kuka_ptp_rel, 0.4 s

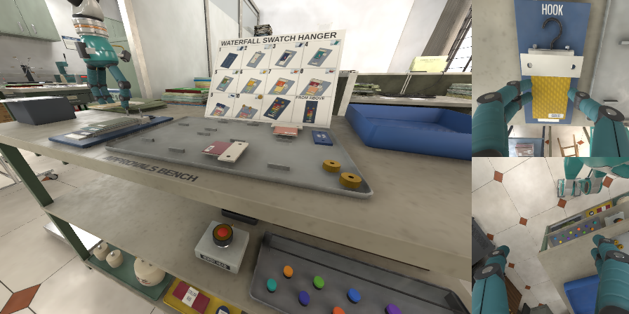R joints 116 94 -39 137 134 -107 -8, 286 -240 256, 0 -1 -100, 0 100 -1, 126, tips 0 -75 146, 12 74 147, -12 74 147. L joints 96 136 -94 104 -69 70 -84, 279 618 76, 0 -1 -100, 34 -94 1, 53, tips 0 35 145, 12 -35 146, -12 -35 146. Torso joints 367. Base. Camera 161 61 139, 66 60 -45, 67 -74 0

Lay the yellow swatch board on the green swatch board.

L: PTP_REL {A1 -0.24, A2 -0.69, A3 -0.65, A4 -0.30, A5 -0.04, A6 -0.95, A7 0.29}
L: GRIP(37.6)
